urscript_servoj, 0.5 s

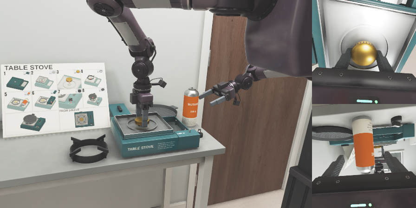R joints 36 23 -37 55 -72 17 -1, 523 -27 119, 0 93 -38, -100 0 0, 96. L joints 89 57 -123 98 -57 -5 -137, 436 314 86, 0 0 -100, -100 -6 0, 57. Torso joints 820. Base. Camera -447 586 476, 89 -33 -33, -34 -94 4
servoj([0.6220, 0.3972, -0.6373, 0.9548, -1.2635, 0.3006, -0.0171]) # right
rq_move(32) # right
servoj([1.5608, 0.9922, -2.1429, 1.7162, -0.9923, -0.0886, -2.3833]) # left
rq_move(122) # left
set_torso([0.820])
set_base([0.000, 0.000, 0.0000])

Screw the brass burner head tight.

servoj([0.6228, 0.3968, -0.6377, 0.9535, -1.2636, 0.3009, -0.0174]) # right
servoj([1.5627, 0.9909, -2.1470, 1.7174, -0.9901, -0.0869, -2.4072]) # left
rq_move(92) # left
set_base([0.000, 0.000, -0.0003])
